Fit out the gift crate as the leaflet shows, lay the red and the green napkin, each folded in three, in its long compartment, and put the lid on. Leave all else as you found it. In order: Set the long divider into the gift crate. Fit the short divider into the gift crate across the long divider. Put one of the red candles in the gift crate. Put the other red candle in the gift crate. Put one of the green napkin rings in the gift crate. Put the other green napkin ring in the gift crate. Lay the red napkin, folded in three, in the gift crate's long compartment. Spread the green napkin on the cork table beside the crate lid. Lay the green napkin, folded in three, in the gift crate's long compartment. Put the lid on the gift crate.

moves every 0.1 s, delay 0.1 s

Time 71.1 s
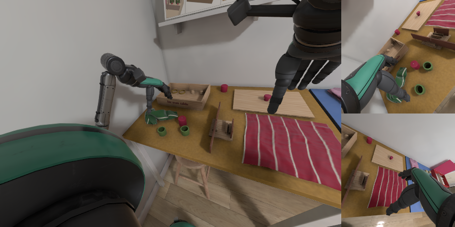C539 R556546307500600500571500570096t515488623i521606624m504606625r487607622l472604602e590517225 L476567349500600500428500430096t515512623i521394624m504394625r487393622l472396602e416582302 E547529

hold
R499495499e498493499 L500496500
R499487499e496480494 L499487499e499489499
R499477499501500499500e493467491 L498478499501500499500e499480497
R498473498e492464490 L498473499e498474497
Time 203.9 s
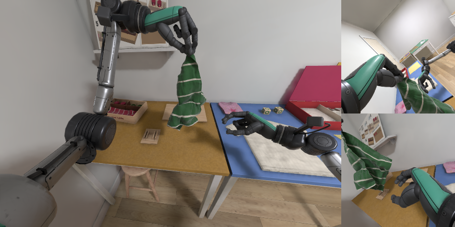C536 R549577329407535508500478598034t515522624i524571625m506571625r490540566l478539560e605588221 L514512338561579491425561525000t514460625i523455624m505451626r490457556l478458551e443555307 E514526

R489503500488497517500 L503499497502510499500
R489503499488497518500 L502499498501506499500
R489504499489498518500 L502499498500505500500e499495500
R488504499489498517500 L501499499500503500500
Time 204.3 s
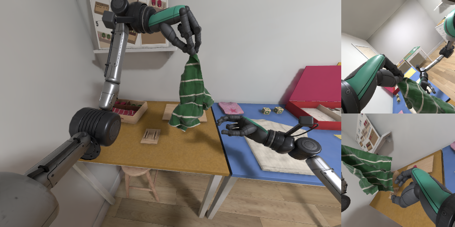C536 R544578329401511501500496600034t515522624i524571625m506571625r490540566l478539560e601592222 L516512337561578484430562536000t514460625i523455624m505451626r490457556l478458551e447552307 E514526

R488504499488497517500
R487504498488497517500
R487505499488498518500
R486505499488498518500
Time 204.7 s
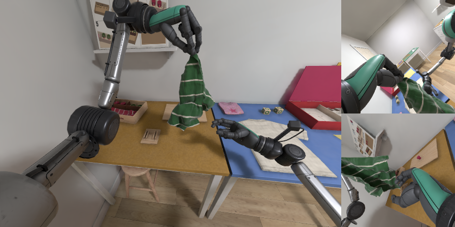C536 R539579328401486498496512599034t515522624i524571625m506571625r490540566l478539560e596596222 L516512337560578483431562537000t514460625i523455624m505451626r490457556l478458551e447551308 E514526

R486504498489497517500
R487503498491498514500
R490502499492498511500e494505498
R493501499495499508500e497502499
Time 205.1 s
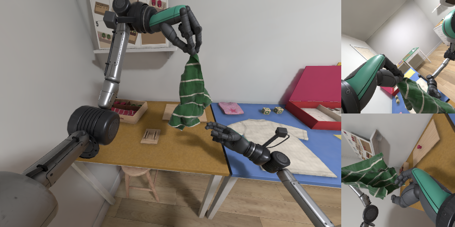C536 R534579328407463499489526596034t515522624i524571625m506571625r490540566l478539560e590600221 L516512337560578483431562537000t514460625i523455624m505451626r490457556l478458551e447551308 E514526

R496501499497499505500e497502499
R496501499497500504500e497502499
R497501499497500503500e497502499
R498500500
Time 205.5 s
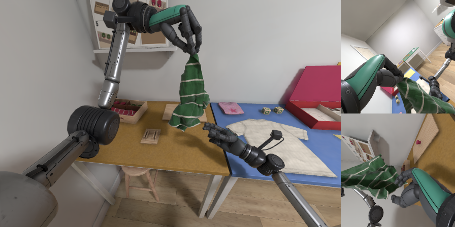C536 R532580327410456500486530594034t515522624i524571625m506571625r490540566l478539560e589601221 L516512337560578483431562537000t514460625i523455624m505451626r490457556l478458551e447551308 E514526

hold
hold
hold
hold
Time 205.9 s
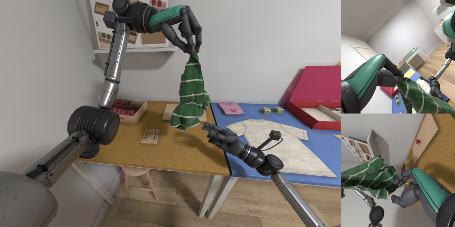C536 R532580328410456501485531594034t515522624i524571625m506571625r490540566l478539560e588601221 L516512337560578483431562537000t514460625i523455624m505451626r490457556l478458551e447551308 E514526

hold
hold
hold
hold
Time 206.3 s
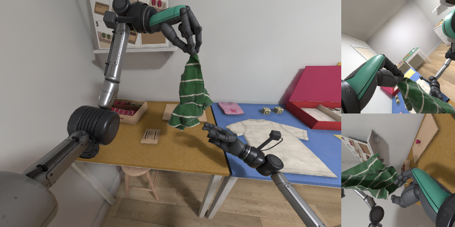C536 R532580328410456501485531594034t515522624i524571625m506571625r490540566l478539560e588601221 L516512337560578483431562537000t514460625i523455624m505451626r490457556l478458551e447551308 E514526

hold
hold
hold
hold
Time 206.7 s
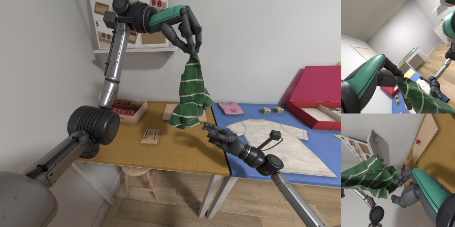C536 R532580328410456501485531594034t515522624i524571625m506571625r490540566l478539560e588601221 L516512337560578483431562537000t514460625i523455624m505451626r490457556l478458551e447551308 E514526

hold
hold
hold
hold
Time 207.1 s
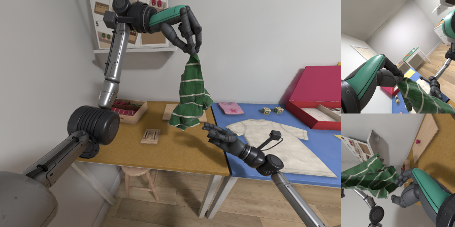C536 R532580328410456501485531594034t515522624i524571625m506571625r490540566l478539560e588601221 L516512337560578483431562537000t514460625i523455624m505451626r490457556l478458551e447551308 E514526

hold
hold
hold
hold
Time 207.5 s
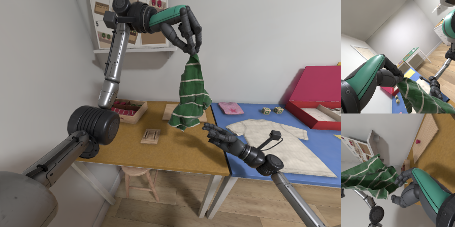C536 R532580328410456501485531594034t515522624i524571625m506571625r490540566l478539560e588601221 L516512337560578483431562537000t514460625i523455624m505451626r490457556l478458551e447551308 E514526

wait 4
R494495500
R488491501
R485489502
R485489502
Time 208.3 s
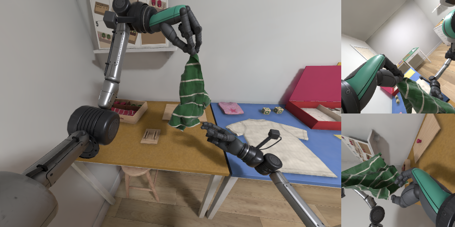C536 R529578328410456501485531594034t515522624i524571625m506571625r490540566l478539560e588601221 L516512337560578483431562537000t514460625i523455624m505451626r490457556l478458551e447551308 E514526

R485489502
R485489502
R486490502
R488491501
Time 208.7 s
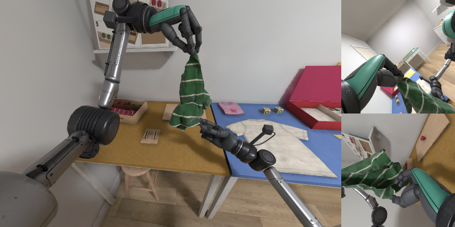C536 R523573329410456501485531594034t515522624i524571625m506571625r490540566l478539560e588601224 L516512337560578483431562537000t514460625i523455624m505451626r490457556l478458551e447551308 E514526

R493494500
hold
R500500500
hold
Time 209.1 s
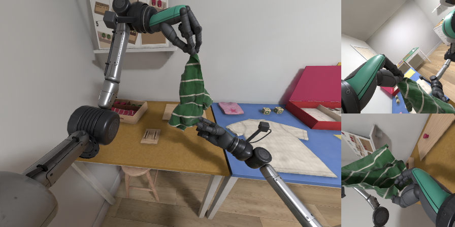C536 R520571329410456501486530594034t515522624i524571625m506571625r490540566l478539560e588600225 L516512337560578483431562537000t514460625i523455624m505451626r490457556l478458551e447551308 E514526

hold
Rt500505500i500495500m500496500
hold
Rm500496500
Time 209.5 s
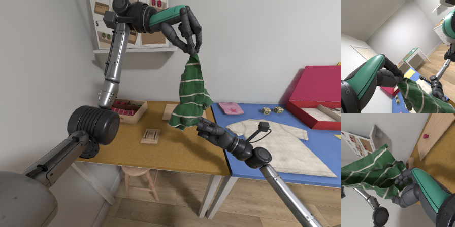C536 R520571329410456501486531594032t515523624i524570625m506570625r490540566l478539560e588600225 L516512337560578483431562537000t514460625i523455624m505451626r490457556l478458551e447551308 E514526

Rt500504500i500495500m500496500
Rm500496500
Rt500503500i500495500m500496500
Rt500503500i500495500m500496500
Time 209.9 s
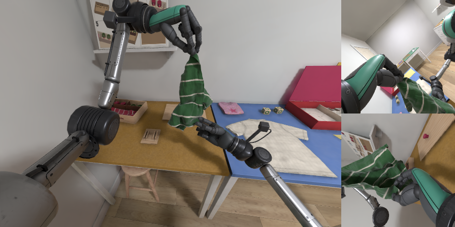C536 R520571329410456501486531594020t515529624i524564625m506565625r490540566l478539560e588600225 L516512337560578483431562537000t514460625i523455624m505451626r490457556l478458551e447551308 E514526

Rt500503500i500495500m500496500
Rt499504500i500495500m500496500
Rt499504500i500495500m500495500
Rt500504500i500495500m500495500
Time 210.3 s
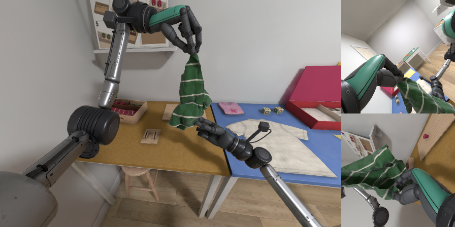C536 R520571329410456501486531594012t515532624i524558625m506560625r490540566l478539560e588600225 L516512337560578483431562537000t514460625i523455624m505451626r490457556l478458551e447551308 E514526

Rt500504500i500495500m500495500
Rt500504500i500494500m500495500
Rt500504500i500494499m500495500
Rt500504500i499494499m500495500
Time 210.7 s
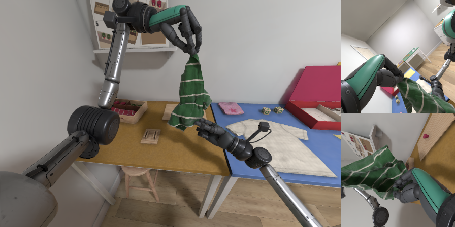C536 R520571329410456501486531594001t515537624i524552626m506554625r490540566l478539560e588600225 L516512337560578483431562537000t514460625i523455624m505451626r490457556l478458551e447551308 E514526

Rt500504500m500495500
Rt500505500i499497499m500495500
Rt500507499
Rt501509497i499496499m499496498
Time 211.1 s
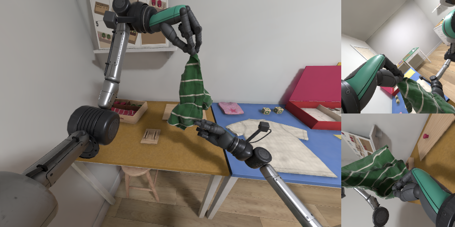C536 R520571329410456501486531594000t514538625i524548625m507549626r490540566l478539560e588600225 L516512337560578483431562537000t514460625i523455624m505451626r490457556l478458551e447551308 E514526

Rt502520493i497492497m498491495r500500497l501501498
Rt503528488i495488495m498487492
Rt504529487i495487494m499486492r500500497l501501497
Rr500500497
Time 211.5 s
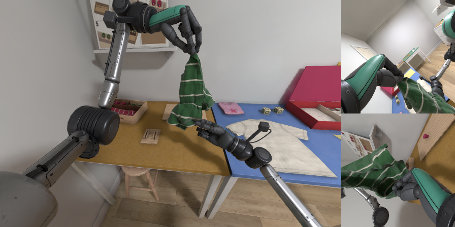C536 R520571329410456501486531594000t514541625i522548625m505547626r490540564l479540558e588600225 L516512337560578483431562537000t514460625i523455624m505451626r490457556l478458551e447551308 E514526

Ri499485493l500500498
Ri495487494r500500497l500500498
Ri494490495l500500498
Rr500501497l500501498
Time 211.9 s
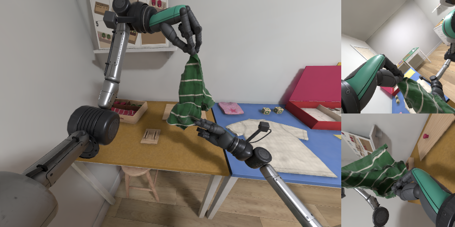C536 R520571329410456501486531594000t515542624i525546624m505547626r490540561l479540555e588600225 L516512337560578483431562537000t514460625i523455624m505451626r490457556l478458551e447551308 E514526

Ri496488494r500501497l500501498
R501498499501499499500l500501498 L499502499500498500500
R503497499502499496500r500501498l500501498 L497504498499496501500
R505495498503499491500i498486494l500501498 L495507497499493503500
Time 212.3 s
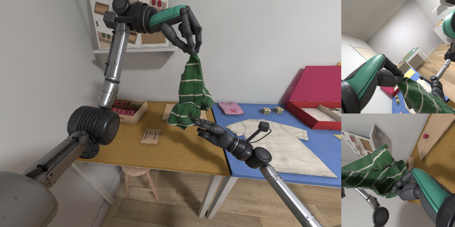C536 R520571329410456500485530594000t514543624i521549625m505548626r490541558l478541553e588600226 L516512337561578484430562536000t514460625i523455624m505451626r490457556l478458551e446551308 E514526

R507493497504499487500r500501499 L493510496498490504500
R509490496505499483500r500501499 L492512494497486505500
R510489495506498480500r500502499e532472506 L490514494496484505500
R510488495507498478500 L489515493496483506500
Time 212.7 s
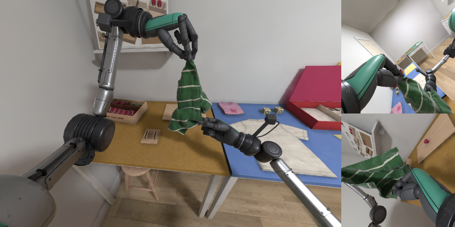C536 R523569328404472497489527596000t515542624i524548625m505547626r490542556l478542551e596595227 L513516335558581490423559524000t514460625i523455624m505451626r490457556l478458551e441557306 E514526

R510488495507498477500 L490516494496483506500
R509489495507498477500 L491515494497483506500
R509489495507498477500 L491515494497483506500
R509489495507498478500 L491514494496483506500
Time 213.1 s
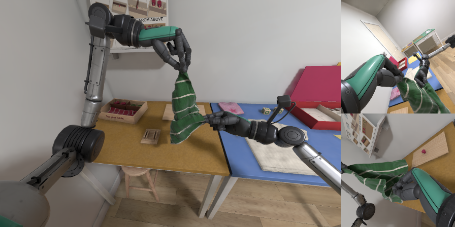C536 R527566326400505493494520598000t515542624i524548625m505547626r490543556l478542551e607582230 L509523333553585500415553501000t514460625i523454624m505451626r490457556l478458551e432564303 E514526

R508489495507498478500 L491514494496483505500
R507490495506497477500 L491514494496483506500
R507490495506498477500 L491514495497483506500
R507490495507498477500 L491513495497483506500
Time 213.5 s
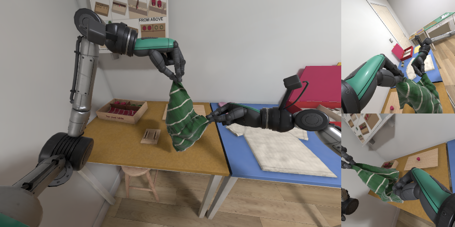C536 R531563324407537492496512599000t515542624i524548625m505546625r490543556l478542551e613572233 L504529331545589507414546477000t514460625i523454624m505452626r490457556l478458551e423568299 E514526

R507491495507498478500 L492514495496483506500
R506490495507497478500 L492514495496484506500
R506491495507497477500 L492514495497484506500
R506491495507498477500 L491513495497483506500
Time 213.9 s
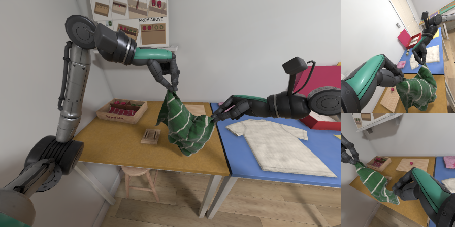C536 R535561323424565494496504600000t515542624i524548625m505546625r490543556l478542551e616564236 L501536329535593512419537454000t514460625i523454624m505452626r490457556l478458551e417568297 E514526

R506491494507498478500 L491514495496483506500
R506491494507498478500 L491514495496483506500
R506492494507498477500 L491514495496482506500
R506492494507498477500 L491515495497482506500
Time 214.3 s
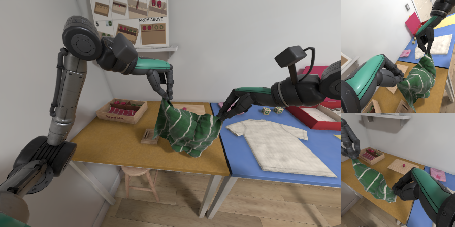C536 R539558321449586500493495600000t515542624i524548625m505546625r490543556l478542551e616557240 L496542327524596515430528434000t514459625i523453624m505452626r490457556l478458551e413567295 E514526

R506492494507498477500 L491516495497483506500
R506492494506498479500 L491515495497483506500e492489501
R506493495505498481500 L491513496496484505500e489483501
R505495496504498485500 L493511497497488504500e489484500
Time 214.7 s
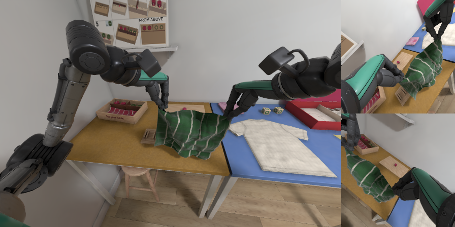C536 R543555319479597508487489599000t515542624i524548625m505547625r490543556l478542551e615551244 L492548325513598515447520417000t515459625i523453624m505452626r490457556l478458551e411564295 E514526

R503496497503499490500 L495507498498493503500e493489500
R502498498502499494500 L497504498499496502500e495492500
R501499498501499495500 L498503499499496501500e496492500
R501499499501500497500 L499502499499497501500
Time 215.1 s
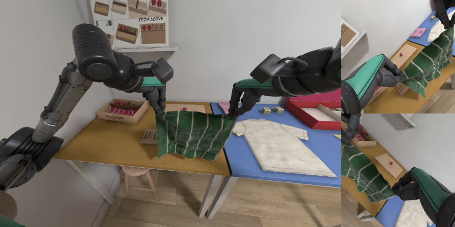C536 R545553318495599513483486598000t515542624i524548625m505547625r490543556l478542551e615548246 L490552324507599513457515411000t515459625i523453625m505452626r490457556l478458551e407559295 E514526

hold
R501499500
hold
hold
